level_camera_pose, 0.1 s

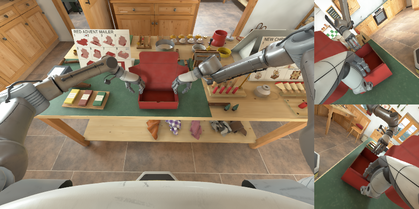R 143 577 511, -11 99 1, -99 -11 1, 27, tips 15 28 134, 25 73 136, 6 69 133, -12 75 132. L -127 577 513, 11 99 1, -99 11 1, 27, tips 15 -28 134, 25 -74 136, 6 -68 132, -11 -75 131. Base. Head 0 54. Camera 1429, 0 81 58, 100 0 0
R536644378489599501401489501027t500500500i500500500m500500500r500500500 L468644378511599501401511501027t500500500i500500500m500500500r500500500 B500500500 E500500

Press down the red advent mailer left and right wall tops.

R536646378490600500401490501032t499500499i500501500m500508505 L468646378510599500401510501032i500500499m500490506
